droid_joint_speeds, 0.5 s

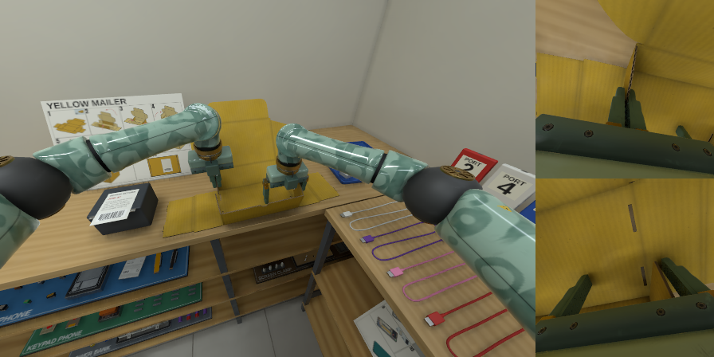R joints 99 11 -86 64 112 -103 68, 637 -53 16, 12 4 -99, 29 -96 0, 107. L joints 104 25 -86 74 115 -110 102, 645 159 64, 17 6 -98, 29 -96 -1, 3. Torso joints 215. Base. Head 0 37. Camera 207 -1 412, 80 0 -60, 0 -100 0

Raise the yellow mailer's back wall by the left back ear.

[0.00, 0.00, 0.00, 0.00, 0.00, 0.00, 0.00, 0.02, -0.03, 0.04, -0.02, 0.13, -0.01, 0.02, 0.08, 0.96, 0.000, 0.000, 0.000, 0.000, 0.00, 0.00]
